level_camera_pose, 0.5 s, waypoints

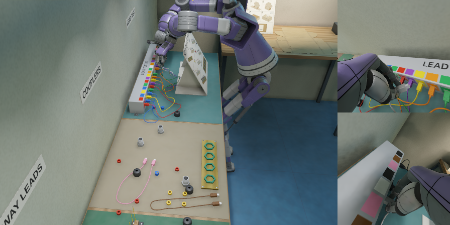R -56 913 1837, 0 100 0, 10 0 99, 6, tips 17 34 126, 20 59 126, 5 51 122, -10 40 66. L -47 807 1534, -2 100 -1, 71 3 70, 0, tips 13 -40 124, 25 -58 126, 8 -53 125, -10 -43 56. Base. Camera 966, 0 60 80, 100 1 0
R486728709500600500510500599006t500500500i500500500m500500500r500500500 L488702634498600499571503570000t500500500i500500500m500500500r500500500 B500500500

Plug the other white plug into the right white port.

R481728710500600500511500599000t503505498i501494498m500494496 Lt503482492i496512496m498509495
